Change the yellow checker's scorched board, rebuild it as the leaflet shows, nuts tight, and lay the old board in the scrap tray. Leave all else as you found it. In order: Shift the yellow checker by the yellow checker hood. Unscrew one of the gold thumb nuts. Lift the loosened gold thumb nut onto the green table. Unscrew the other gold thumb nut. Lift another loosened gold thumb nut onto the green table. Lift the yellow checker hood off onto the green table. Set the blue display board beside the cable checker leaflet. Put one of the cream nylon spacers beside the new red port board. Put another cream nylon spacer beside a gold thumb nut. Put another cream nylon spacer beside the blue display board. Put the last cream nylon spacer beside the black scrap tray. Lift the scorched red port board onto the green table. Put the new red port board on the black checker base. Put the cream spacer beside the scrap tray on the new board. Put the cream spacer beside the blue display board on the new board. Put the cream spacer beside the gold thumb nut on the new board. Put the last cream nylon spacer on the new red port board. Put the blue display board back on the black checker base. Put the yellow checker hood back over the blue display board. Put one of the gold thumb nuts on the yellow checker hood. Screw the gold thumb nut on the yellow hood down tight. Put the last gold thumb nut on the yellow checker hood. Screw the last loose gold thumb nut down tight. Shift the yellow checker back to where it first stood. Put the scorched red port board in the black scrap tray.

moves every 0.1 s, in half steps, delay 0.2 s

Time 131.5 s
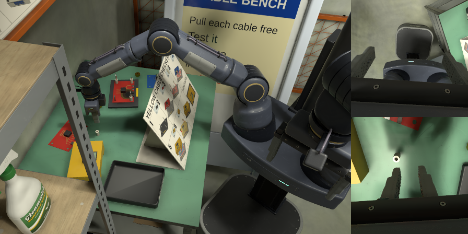C548 R431728455500600500492500600028e498629447 L564623320500600500425500566110e633592344

R517488605
R516488603
R516488603
R515488606
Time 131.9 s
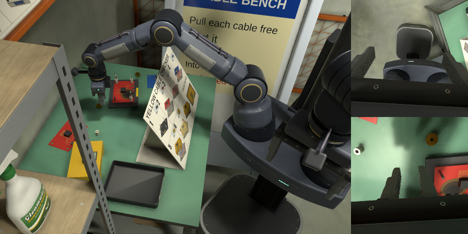C548 R433726473500600500492500600028e500629457 L564623320500600500425500566110e633592344

R517488605
R516490603
R517490605
R515494601
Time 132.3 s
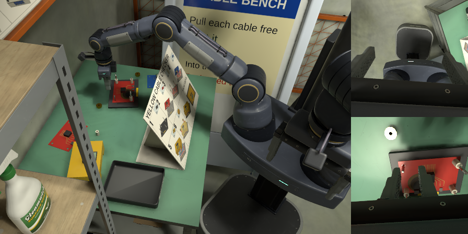C548 R437724498500600500492500600028e501632467 L564623320500600500425500566110e633592344

R514504591
R513516574
R508518540
R505514515
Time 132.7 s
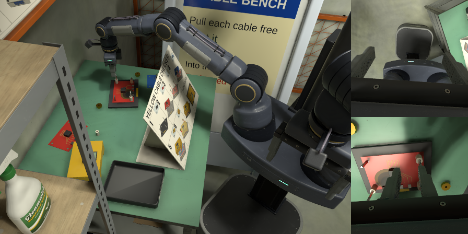C548 R439725514500600500492500600028e502639476 L564623320500600500425500566110e633592344

R503506501
hold
R503498501
hold
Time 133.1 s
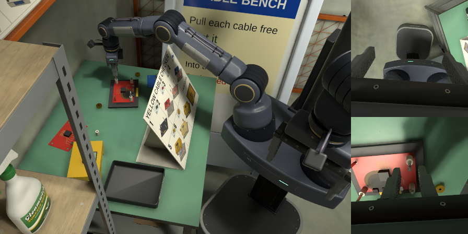C548 R439727516500600500492500600028e501641477 L564623320500600500425500566110e633592344

R502500499
R502512499
R502528499
R503542501
R503548501
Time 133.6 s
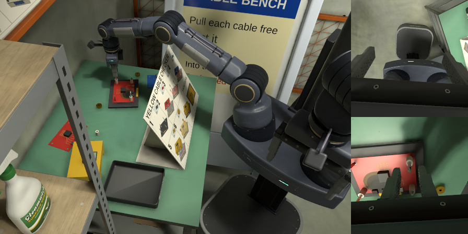C548 R439730516500600500492500600028e501643477 L564623320500600500425500566110e633592344

R503546501
R503536501
R503516501
R502504499
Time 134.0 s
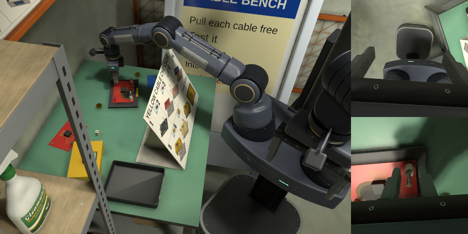C548 R439740516500600500492500600028e499648478 L563623320500600500425500566110e633592344

hold
R502498499499500503472
hold
R503496501500500500500
hold
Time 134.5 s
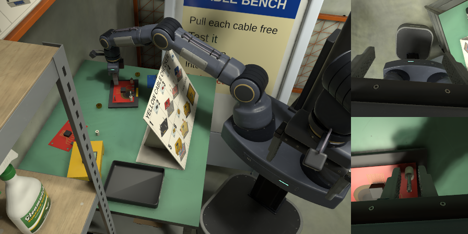C548 R439740516499600500492500600018e499648478 L564623320500600500425500566110e633592344

hold
hold
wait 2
R504480500
R504462500
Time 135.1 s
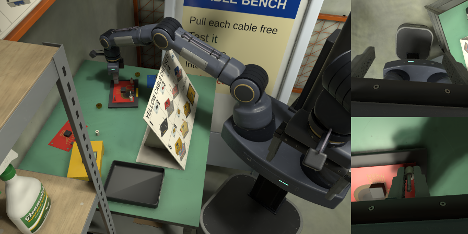C548 R439740516500600500492500600013e499649478 L564623320500600500425500566110e633592344

R503446501
R503442501
R503438501
R504440505
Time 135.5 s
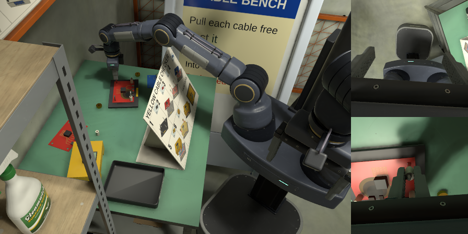C548 R439731516500600500492500600013e501643478 L564623320500600500425500566110e633592344

R517462525
R529490548
R538520562
R538540562
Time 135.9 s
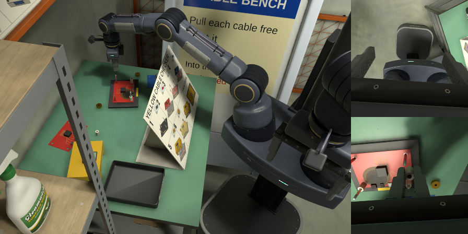C548 R442723521500600500492500600013e503640479 L564623320500600500425500566110e633592344

R533558555
R526568545
R518570529
R511564515
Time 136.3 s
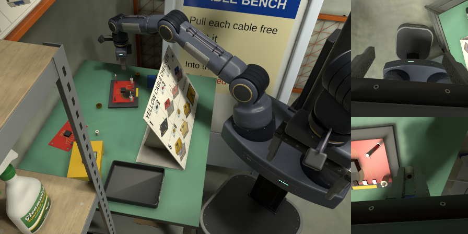C548 R448735533500600500492500600013e505648486 L564623320500600500425500566110e633592344

R507544506
R503522501
R502508499
R502504499500500500515
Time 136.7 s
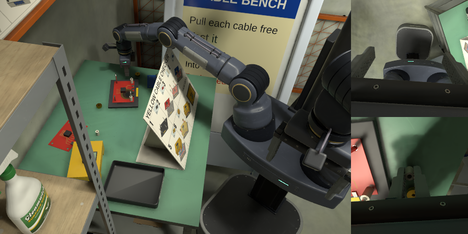C548 R449745535500600500492500600013e504654488 L564623320500600500425500566110e633592344

hold
hold
hold
hold
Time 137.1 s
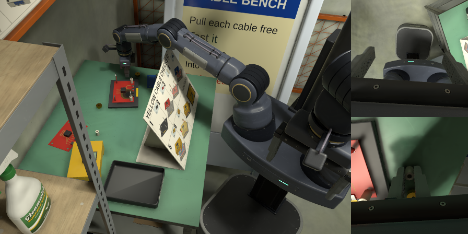C548 R449746535500600500492500600028e504655488 L564623320500600500425500566110e633592344

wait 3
R503480501
R504458498
R509432487
R516420468
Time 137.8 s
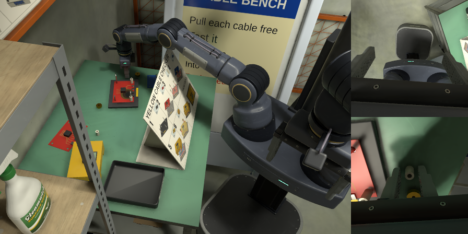C548 R449742535500600500492500600028e504652488 L563623320500600500425500566110e633592344

R530440442
R540472421
R534504431
R522518454
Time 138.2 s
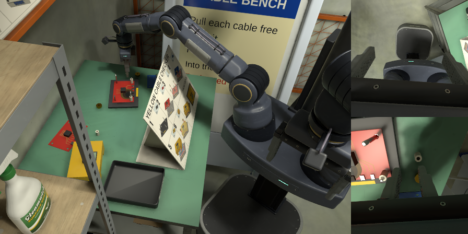C548 R454731524500600500492500600028e508633481 L564623320500600500425500566110e633592344

R512518479
hold
hold
hold
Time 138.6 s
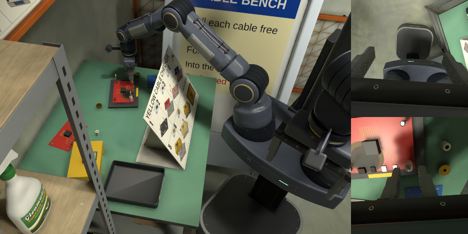C548 R457734517500600500492500600028e508630478 L563623320500600500425500566110e633592344

R502512499
R504526498
R504532500
R503526501
R503514501
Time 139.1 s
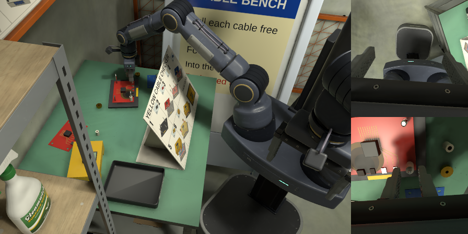C548 R457737517500600500492500600028e507633479 L564623320500600500425500566110e633592344

hold
hold
R502498499500500500472
hold
